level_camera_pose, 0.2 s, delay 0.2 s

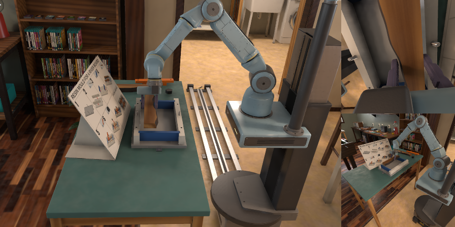R -39 665 1233, 4 95 -32, -100 1 -8, 46. Base. Camera 1555, 2 49 87, 100 -5 0
R490666558504595468400501492046 B500500500

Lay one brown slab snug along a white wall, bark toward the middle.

R491669559504594467400501493032
